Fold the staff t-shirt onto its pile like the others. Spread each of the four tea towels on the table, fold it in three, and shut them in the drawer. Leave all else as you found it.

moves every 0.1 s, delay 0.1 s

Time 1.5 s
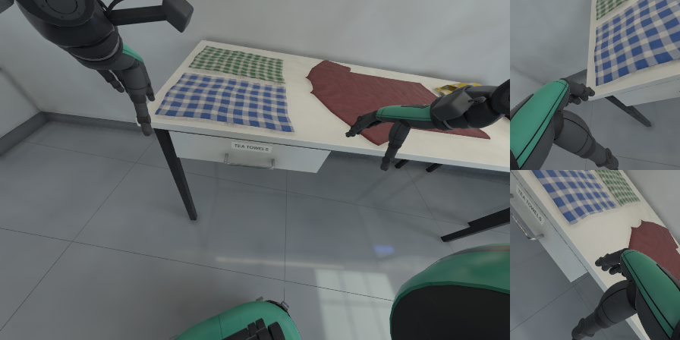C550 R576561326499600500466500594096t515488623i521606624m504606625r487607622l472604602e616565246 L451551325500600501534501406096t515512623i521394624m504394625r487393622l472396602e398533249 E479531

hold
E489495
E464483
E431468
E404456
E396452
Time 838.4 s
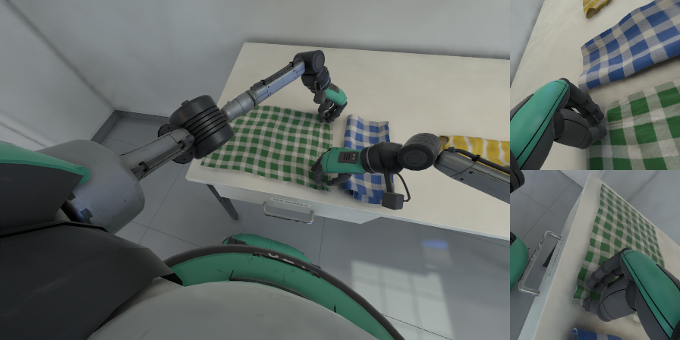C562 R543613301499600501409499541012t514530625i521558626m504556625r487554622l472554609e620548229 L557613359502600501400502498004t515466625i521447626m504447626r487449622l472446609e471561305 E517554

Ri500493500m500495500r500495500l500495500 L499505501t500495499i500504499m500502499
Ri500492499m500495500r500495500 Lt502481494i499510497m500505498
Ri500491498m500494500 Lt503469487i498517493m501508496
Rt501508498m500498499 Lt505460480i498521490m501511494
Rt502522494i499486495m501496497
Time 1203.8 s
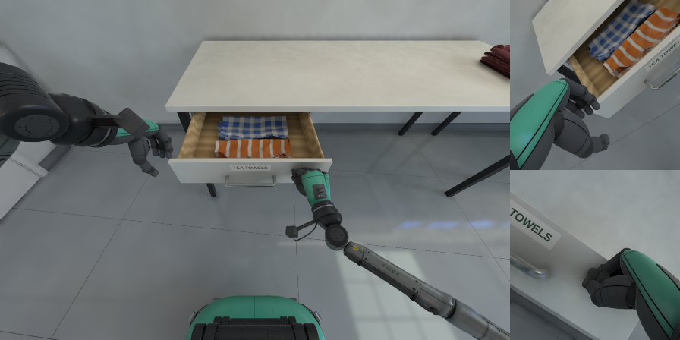C552 R534613334486559579490419558000t534566603i521543564m505540564r491537559l478538555e604582226 L444572313499600495487495401041t515481624i521425625m504425626r487425622l472423609e382562242 E500535

R500499520
R501499520t500502500
R501499520
R501499521t500503500
R500499521
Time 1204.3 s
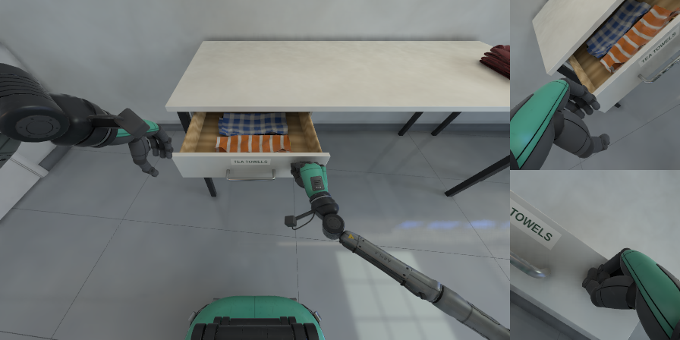C552 R534613341486559579490420558000t534565602i521542564m505540564r491537559l478538555e601584229 L444573313499600495487495401041t515481624i521425625m504425626r487425622l472423609e382562242 E500535

R500499520t500503500
R500498520
R500498520
R500498521
R500499520t500503499
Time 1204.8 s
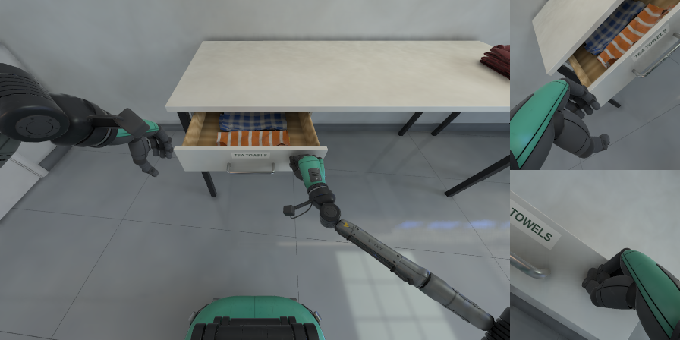C552 R534613348486559579490420558000t534565602i521542564m505540564r491537559l478538555e598586234 L444573313499600495487495401041t515481624i521425625m504425626r487425622l472423609e382562242 E500535

R500499520
R500499520
R500498520e494500515
R500498520
R500498520
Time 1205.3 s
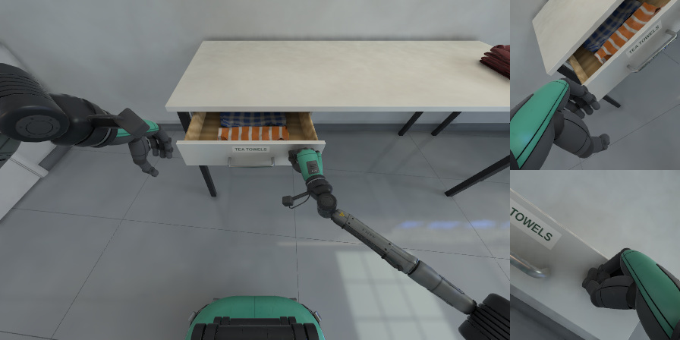C552 R534613355486559579490420559000t534565602i521542564m505540564r491537559l478538555e595586238 L444573313499600495487495401041t515481624i521425625m504425626r487425622l472423609e382562242 E500535

R500498520
R500498520
R500498520
R500498521
R500498521
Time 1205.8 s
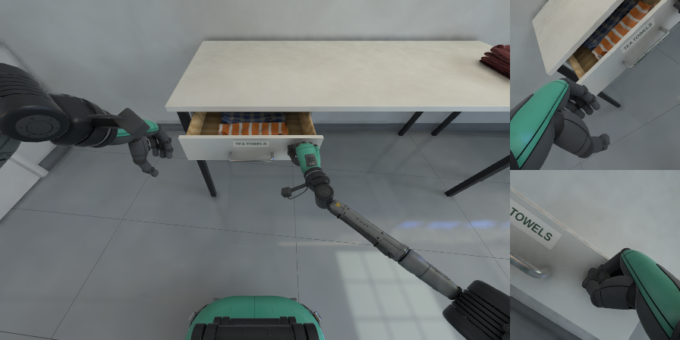C552 R534613362486560579490420559000t534565602i521542564m505540564r491537559l478538555e593587242 L444573313499600495487495401041t515481624i521425625m504425626r487425622l472423609e382562242 E500535

R500498520t500504499
R500498520
R500498520
R500498520
R500498520
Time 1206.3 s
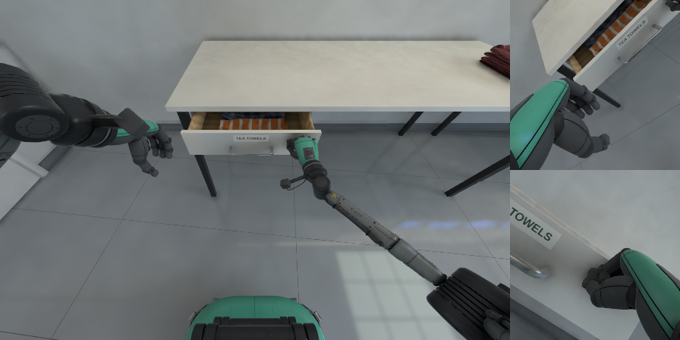C552 R534613369486560579490420559000t535565602i521542564m505540564r491537559l478538555e588587248 L444573313499600495487495401041t515481624i521425625m504425626r487425622l472423609e382562242 E500535

R500498520
R500498520500502500500e492496516
R500498520t499504498e492496516
R500497521e490497515
R500497521499501500500
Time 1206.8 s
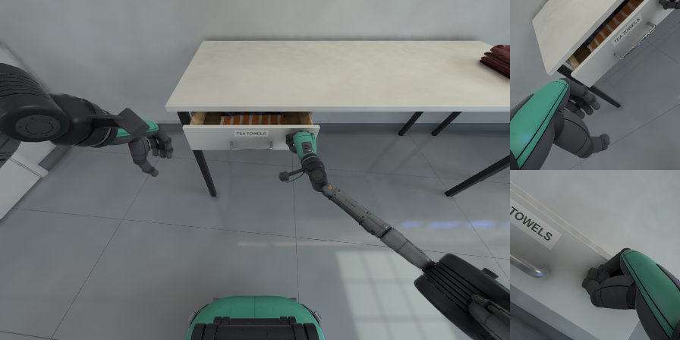C552 R534613376487559580490419558000t534565601i521542564m505540564r491537559l478538555e585586253 L444572313499600495487495401041t515481624i521425625m504425626r487425622l472423609e382562242 E500535

R500497520t499505498
R500497520
R501497520
R501497521
R501497520
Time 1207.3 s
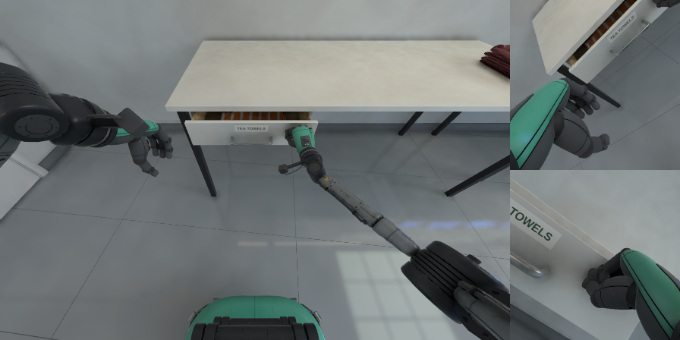C552 R534613384487559579489420558000t534565601i521542564m505540564r491537559l478538555e581585259 L444572313499600495487495401041t515481624i521425625m504425626r487425622l472423609e382562242 E500535

R501497520
R501497520t499506498
R501497521
R501496520
R501497518t499506497
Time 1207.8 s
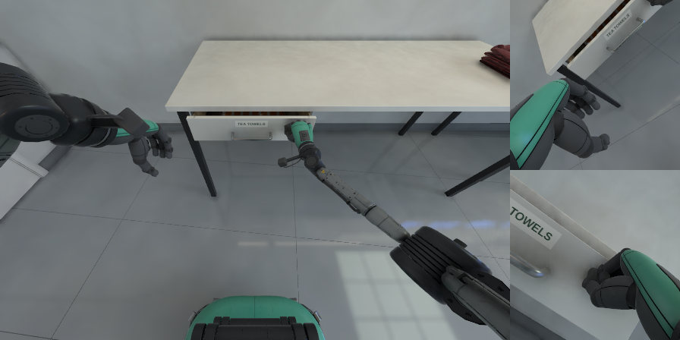C552 R534613391487559579489420559000t535565602i521542564m505540564r491537559l478538555e577582264 L444572313499600495487495401041t515481624i521425625m504425626r487425622l472423609e382562242 E500535

R501497514
R501497511
hold
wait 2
R500497507
R500497508t498506496
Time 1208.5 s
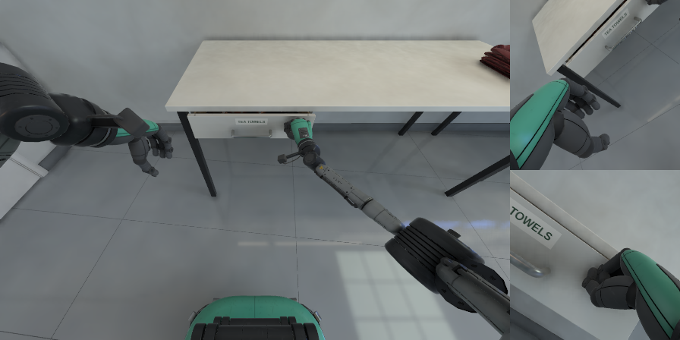C552 R534614393487560579489420559000t535565602i521542564m505540564r491537559l478538555e576581267 L444573313500600495487495401041t515481624i521425625m504425626r487425622l472423609e382562242 E500535

R500496510
R501496512
R501495513
R501496513t499506497
R501496513
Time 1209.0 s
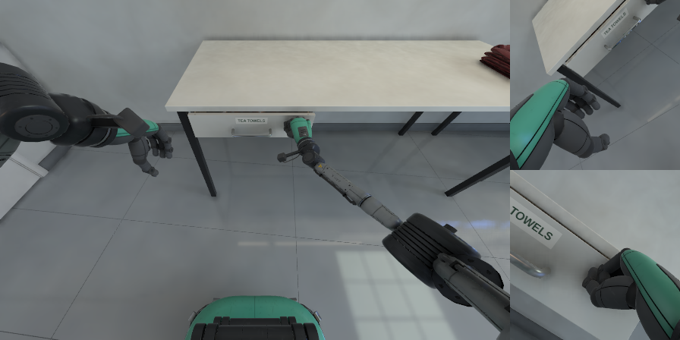C552 R534614395487560579489420559000t534565601i521542564m505540564r491537559l478538555e574579269 L444573313500600495487495401041t515481624i521425625m504425626r487425622l472423609e382562242 E500535

R501495514
R501496514
R501496513
R501496510
R501496509t498506497
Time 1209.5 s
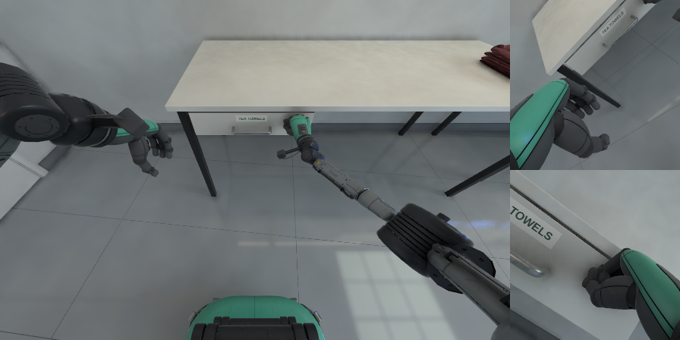C552 R534614399487560579489420559000t535565601i521542564m505540564r491537559l478538555e571577273 L444573313499600495487495401041t515481624i521425625m504425626r487425622l472423609e382562242 E500535

hold
hold
hold
R500496508
R500496510
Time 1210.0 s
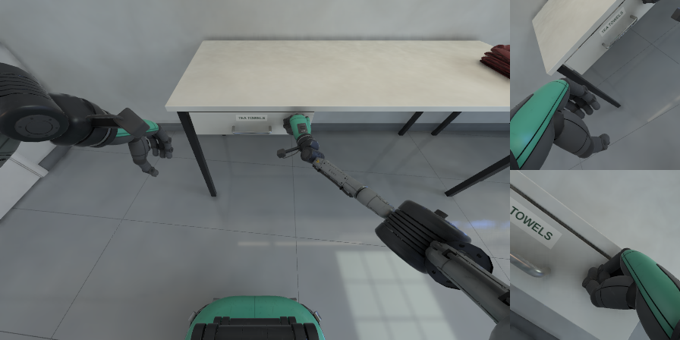C552 R533614399487560579489420559000t535566600i521542564m505540564r491537559l478538555e571576273 L444573313500600495487495401041t515481624i521425625m504425626r487425622l472423609e382562242 E500535

R501495510
Rt498506498
hold
hold
R501495512
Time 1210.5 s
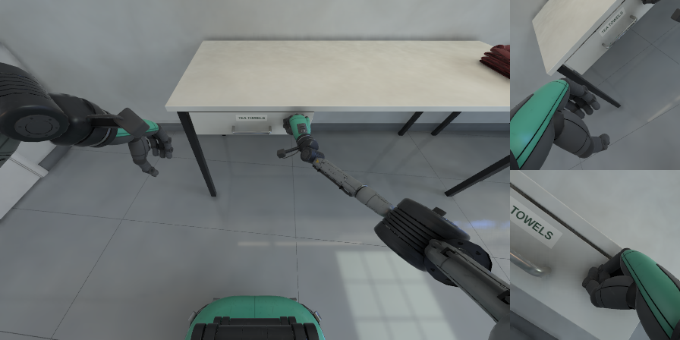C552 R533614400486559579489420558000t535565600i521542564m505540564r491537559l478538555e570576274 L444572313500600495487495401041t515481624i521425625m504425626r487425622l472423609e382562242 E500535

R501495514
R501494514t497506499
hold
hold
R501494509m500501499
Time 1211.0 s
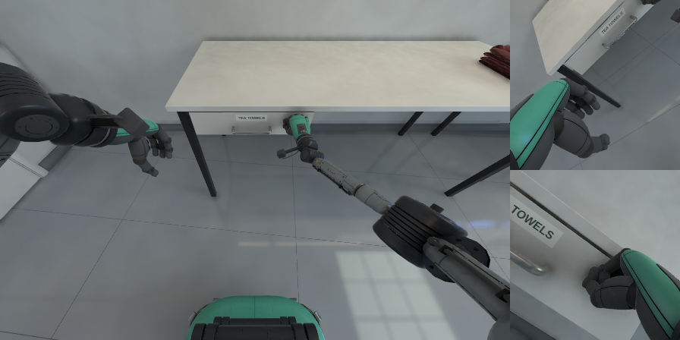C552 R533614400486559580488419558000t534565598i521542564m505540564r491537559l478538555e569575275 L444572313499600496487496401041t515481624i521425625m504425626r487425622l472423609e382562243 E500535

R501494503
R501494492
R501495480t498507499
R501499466t500502500m500499500
R501497459t501499500
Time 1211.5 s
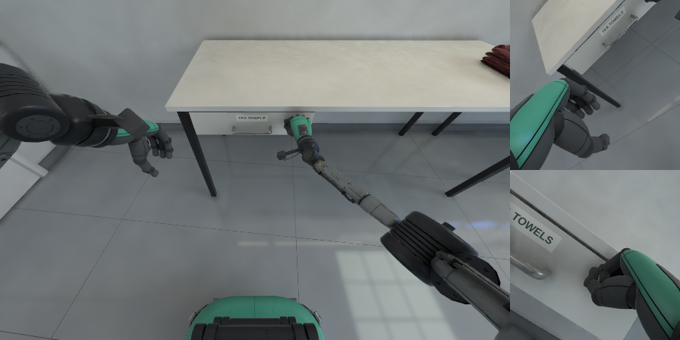C552 R534612392487560579490420559000t533567603i521543564m505541563r491537559l478538555e576582265 L444573313500600495487495401041t515481624i521425625m504425626r487425622l472423609e382562242 E500535

R501495458498501500500t501499499
R502494459495501499500e529506470
R503494460492500499500t500500499e537494477
R505494460491500498500e540485482
R508492460490501498500e539481484
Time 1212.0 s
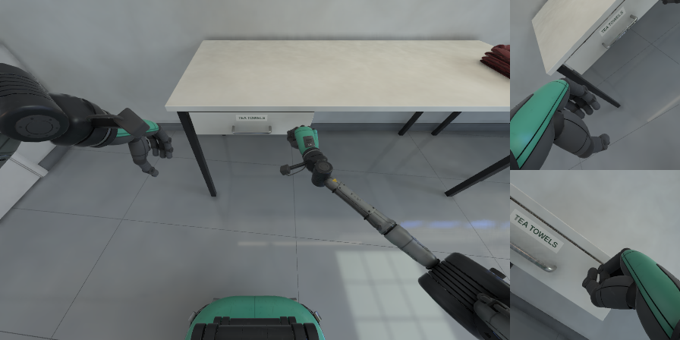C552 R535609371488567574490425566000t534565602i521543564m505540564r491537559l478538555e591584250 L444573313500600495487495401041t515481624i521425625m504425626r487425622l472423609e382562242 E500535

R510490460490501498500e538477485
R513489460490501498500e537474485
R515488461490501498500
R517487462490501499500
R518486463490500499500
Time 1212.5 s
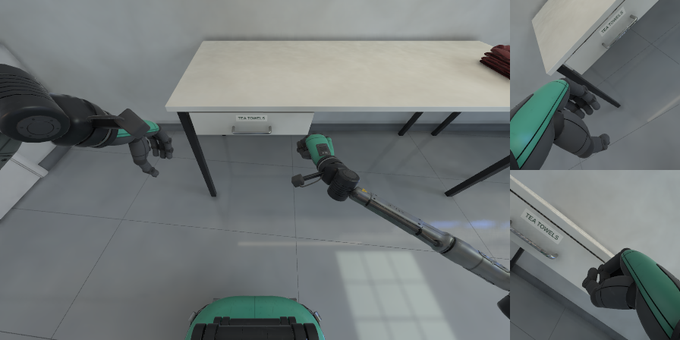C552 R542604351491578562489437577000t534565602i521543564m505540564r491537559l478538555e609572242 L444573313500600495487495401041t515481624i521425625m504425626r487425622l472423609e382562242 E500535

R518486466490501498500
R517487471492501498500
R513490480494501499500
R509494488
R504497494498500500500
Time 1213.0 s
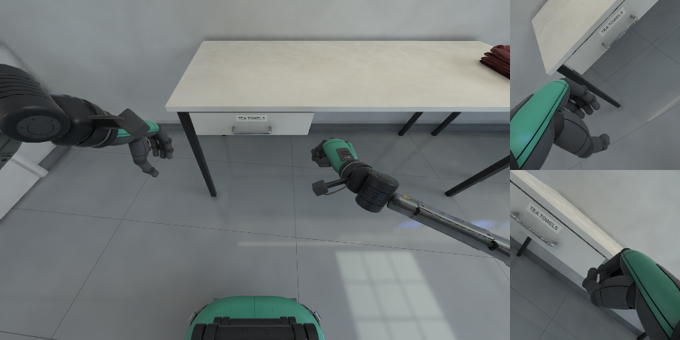C552 R549598339493585553489447584000t534565602i521543564m505540564r491537559l478538555e619559236 L444573313500600495487495401041t515481624i521425625m504425626r487425622l472423609e382562242 E500535

hold
hold
hold
Rt500499502i500497504m500500501
Rt499488511i499492524m500499513r500499505l501499501
Rt494463523i501512552m500511541r499499526l502495514
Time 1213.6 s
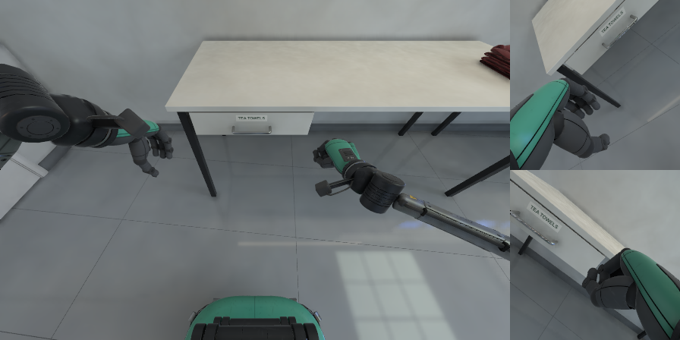C552 R549598338493585552489448584000t535562606i520538570m505539567r491537560l478538555e619558236 L444573313500600495487495401041t515481624i521425625m504425626r487425622l472423609e382562242 E500535

Rt490441521i502551557m499541556r498521555l500506540
Rt484445510i503564537m499564545r497556556l494540552
Rt486458499i500551508m499555521r498569534l493566533
Rt490477496i499523497m499527504l495558507
Ri499510497m500511499r500520499l498527495
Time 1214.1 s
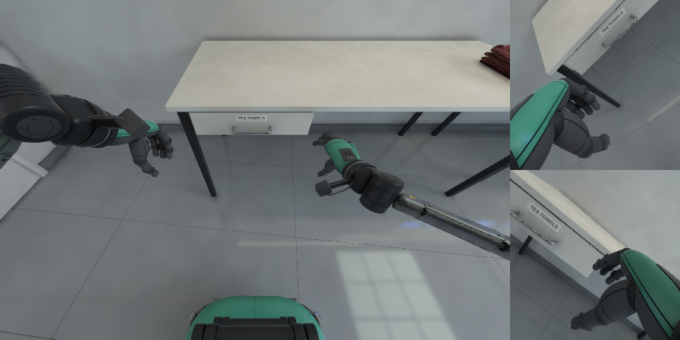C552 R549598338493585552489448584096t517492624i522603625m504602626r488600623l472593608e619558236 L444573313500600495487495401041t515481624i521425625m504425626r487425622l472423609e382562242 E500535

Ri499503499r500507498l500510496
Rm500503499l499505497 E496499
E477494
E446486
E411477
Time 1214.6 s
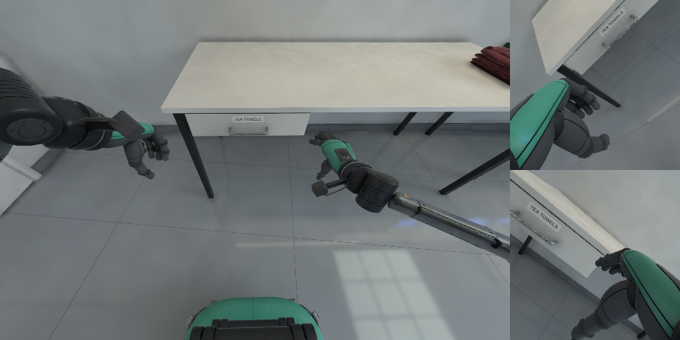C551 R541598341490585551483448583096t515488623i521606624m504606625r488607621l472604602e618558244 L438573309500600495493495400041t515481624i521425625m504425626r487425622l472423609e381563234 E496534

Rl500501500 E384470
E374467
E382469
E408475
hold
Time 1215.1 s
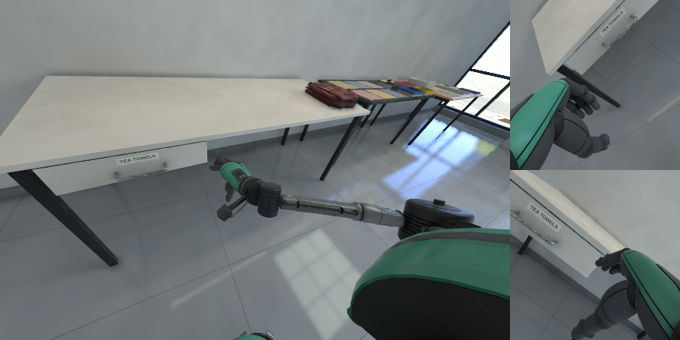C539 R479603345465585539444448564096t515488623i521606624m504606625r488607621l472605602e594563299 L405578266502600496544495410041t515481624i521425625m504425626r487425622l472423609e394567173 E465526

hold
hold
hold
hold
hold
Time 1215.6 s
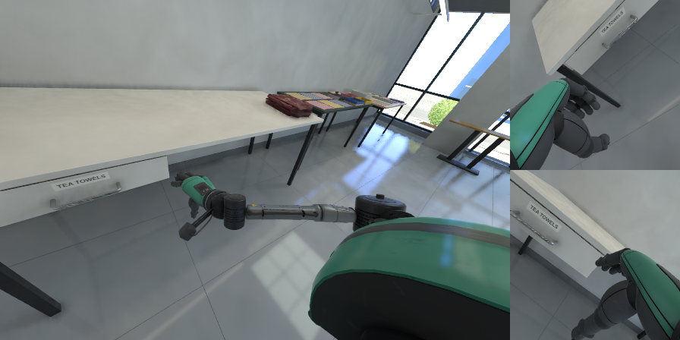C535 R463604341460585534436448556096t515488623i521606624m504606625r488607621l472605602e583564311 L401579252503600496556495417041t515481624i521425625m504425626r487425622l472423609e402569158 E457524

hold
hold
hold
hold
hold
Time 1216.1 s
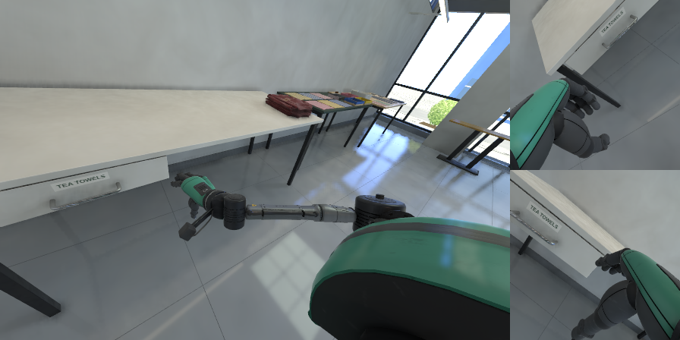C535 R463604341460585534436448556096t515488623i521606624m504606625r488607621l472605602e583564311 L401579252503600496556495417041t515481624i521425625m504425626r487425622l472423609e402569158 E457524

done
